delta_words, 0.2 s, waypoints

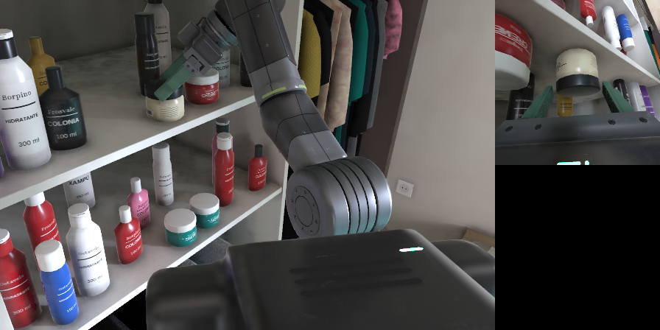R -138 251 720, -72 69 -5, 7 0 -100, 79. Camera 1796, 2 50 87, 100 -3 0

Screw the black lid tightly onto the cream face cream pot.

R right 0 tipaway 0 close 40
